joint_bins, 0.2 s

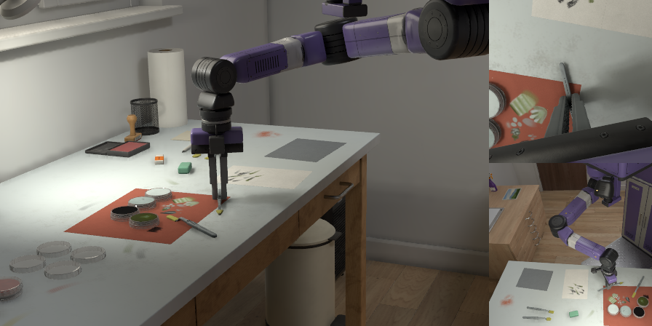R joints -5 82 -98 103 80 -85 128, 605 403 797, 0 0 -100, -32 -95 0, 8. Torso joints 340. Camera -1026 908 1342, 91 -32 -27, -34 -94 -3

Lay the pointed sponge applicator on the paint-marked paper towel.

129 134 129 130 134 128 129 0 128
